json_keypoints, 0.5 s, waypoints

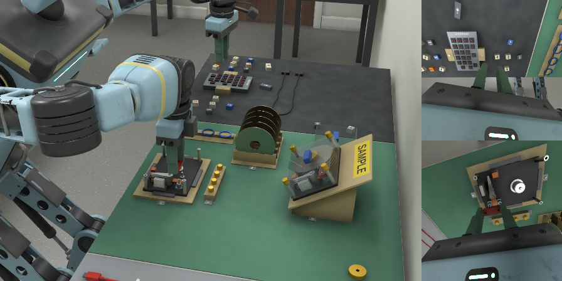R 451 -101 79, 0 0 -100, 1 100 0, 37. L 446 377 132, 0 1 -100, -23 -97 0, 22. Base. Camera 774 -1112 765, -20 83 -51, 97 23 0
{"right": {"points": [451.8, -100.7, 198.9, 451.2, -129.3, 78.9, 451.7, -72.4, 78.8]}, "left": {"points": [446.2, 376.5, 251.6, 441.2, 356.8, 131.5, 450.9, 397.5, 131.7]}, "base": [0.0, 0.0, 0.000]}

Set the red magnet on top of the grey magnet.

{"right": {"points": [455.5, -94.5, 181.5, 455.3, -117.9, 61.5, 455.5, -70.9, 61.6]}, "left": {"points": [446.2, 376.4, 251.4, 441.2, 356.6, 131.3, 450.9, 397.4, 131.5]}, "base": [0.0, -0.2, 0.000]}
